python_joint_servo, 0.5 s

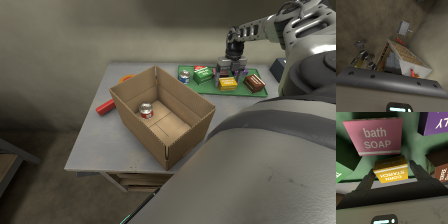R joints 74 72 -117 44 -60 73 1, 303 -627 845, -21 15 -97, -59 -81 0, 93. L joints 49 81 -32 118 -88 93 94, 388 352 1092, 22 -13 -97, 84 -48 26, 0. Torso joints 474. Base. Head -43 53. Camera 94 -50 1339, 44 -41 -80, -68 -73 0
right.servo_j([1.298, 1.258, -2.050, 0.769, -1.041, 1.276, 0.012])
right.gripper.move(0.093)
left.servo_j([0.861, 1.419, -0.566, 2.056, -1.536, 1.624, 1.638])
left.gripper.move(0.000)
torso.move(0.474)
base.move(0.000, 0.000, 0.000)
head.move(-0.748, 0.926)

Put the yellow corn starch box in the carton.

right.servo_j([1.294, 1.254, -2.049, 0.765, -1.038, 1.273, 0.011])
right.gripper.move(0.053)
head.move(-0.747, 0.926)
